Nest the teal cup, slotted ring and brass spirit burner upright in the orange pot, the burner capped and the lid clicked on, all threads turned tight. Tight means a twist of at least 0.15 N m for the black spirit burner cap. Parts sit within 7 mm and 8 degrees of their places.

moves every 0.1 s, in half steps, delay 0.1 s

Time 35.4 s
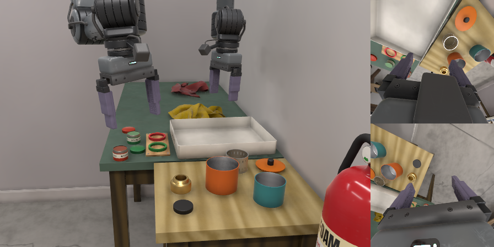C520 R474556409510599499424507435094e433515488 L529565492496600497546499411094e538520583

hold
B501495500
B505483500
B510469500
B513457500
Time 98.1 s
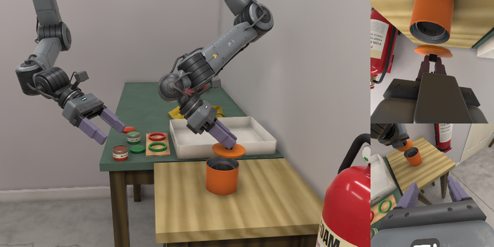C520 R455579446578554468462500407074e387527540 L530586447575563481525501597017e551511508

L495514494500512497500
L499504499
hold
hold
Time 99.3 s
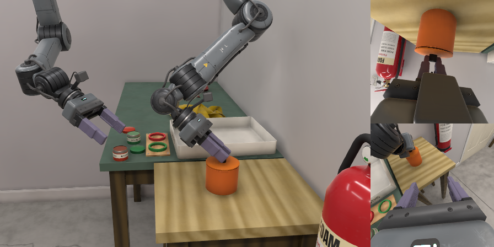C520 R454579446578554469462500407074e387527540 L528594445575561473534500594017e548510500

L497522503
L497526503
L496530504
hold
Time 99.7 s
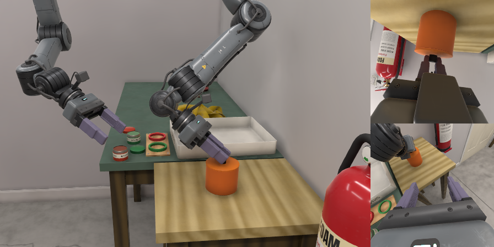C520 R455579446578554469462500407074e387527540 L528595445576559473534500594018e546511499

L497518503
L498510504
L500500503
L500490503
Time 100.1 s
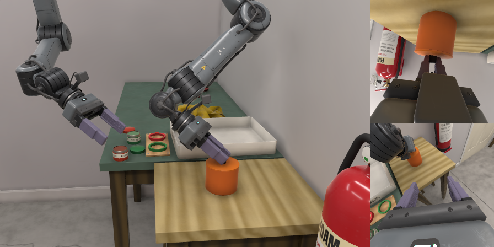C520 R455579446578554468462500407074e387527540 L528595445576559473534500594018e547511499

L500486500
L501486499
hold
hold
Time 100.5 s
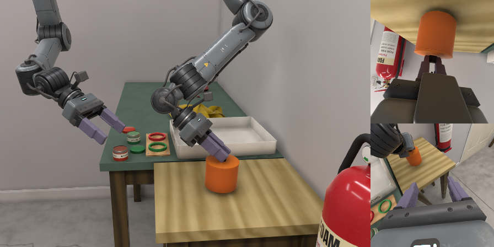C520 R454579446578554469462500407074e387527541 L528593445574561473534500594018e549510501

hold
hold
L500504500
L500510500
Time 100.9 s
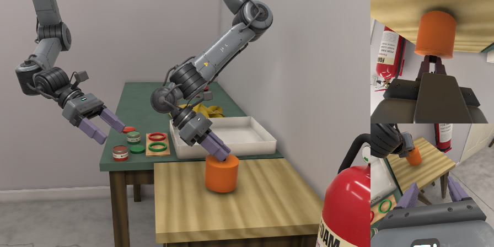C520 R454579446578554469462500407074e387527540 L527593445574561473534500594018e549510501

L500508500
L499504499
hold
hold
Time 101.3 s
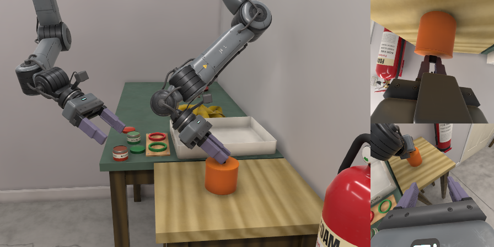C520 R455579446578554469462500407074e387527540 L527595445575561473534500594018e548510500

hold
L500502500501500501527
hold
hold
hold
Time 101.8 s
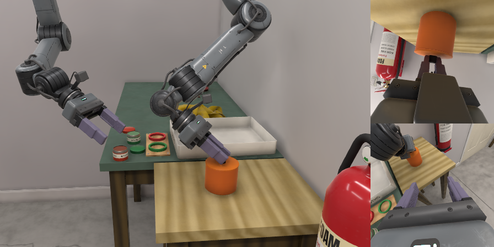C520 R454579446578554469462500407074e387527540 L527595445575560473534500594018e547511500

hold
hold
hold
hold
